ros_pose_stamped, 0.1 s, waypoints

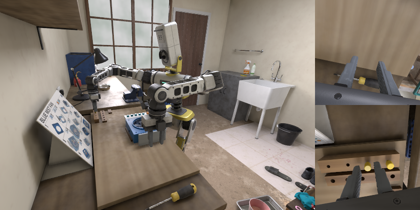R 432 -399 81, 0 0 -100, -39 -92 0, 25. L 567 241 151, 1 0 -100, -86 50 0, 37. Base. Camera 990 535 514, -77 -53 -36, -58 82 3
right_pose: {position: {x: 0.4318, y: -0.3987, z: 0.0815}, orientation: {x: 0.980, y: -0.197, z: -0.001, w: 0.000}}
right_gripper: {position: 0.0252}
left_pose: {position: {x: 0.5670, y: 0.2411, z: 0.1512}, orientation: {x: -0.498, y: 0.867, z: -0.002, w: 0.002}}
left_gripper: {position: 0.0368}
base: {forward: 0.0000, left: 0.0000, turn_left: 0.000}

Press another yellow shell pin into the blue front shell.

right_pose: {position: {x: 0.4318, y: -0.3987, z: 0.0715}, orientation: {x: 0.980, y: -0.201, z: 0.000, w: 0.001}}
left_pose: {position: {x: 0.5668, y: 0.2413, z: 0.1513}, orientation: {x: -0.499, y: 0.867, z: -0.005, w: 0.003}}
